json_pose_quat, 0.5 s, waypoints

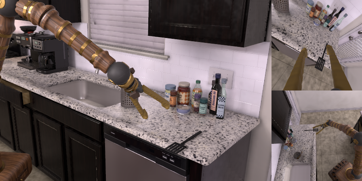R 925 72 167, 46 55 -69, 86 -7 51, 97. Camera 981 -1225 684, -11 94 -31, 99 12 1
{"arm": {"position": [0.925, 0.072, 0.167], "rotation": [0.017, -0.617, -0.683, -0.391], "gripper": 0.097}}

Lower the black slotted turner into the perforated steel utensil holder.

{"arm": {"position": [0.982, -0.036, 0.083], "rotation": [0.163, -0.757, -0.474, -0.420]}}
